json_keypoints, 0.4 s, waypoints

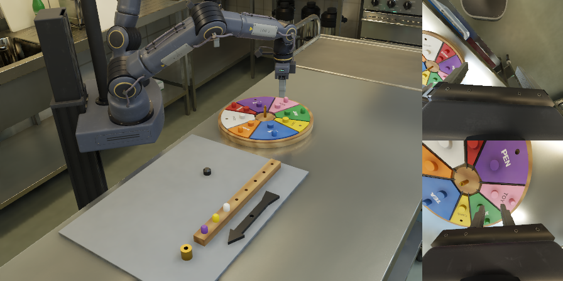R 612 -160 946, 1 0 -100, 37 93 0, 35. L 413 114 1078, 0 0 -100, 0 100 0, 110. Base. Camera 147 -1597 1666, 11 85 -52, 98 -17 -6
{"right": {"points": [611.1, -159.5, 1066.4, 601.7, -185.0, 946.4, 621.8, -134.2, 946.4]}, "left": {"points": [413.4, 113.7, 1198.0, 413.1, 178.8, 1078.0, 413.1, 48.8, 1078.0]}, "base": [0.0, 0.0, 0.000]}

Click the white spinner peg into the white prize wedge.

{"right": {"points": [529.9, -293.5, 1069.0, 520.2, -319.0, 949.0, 540.3, -268.2, 949.0]}, "left": {"points": [413.1, 113.3, 1198.1, 413.0, 178.5, 1078.2, 413.0, 48.5, 1078.0]}}
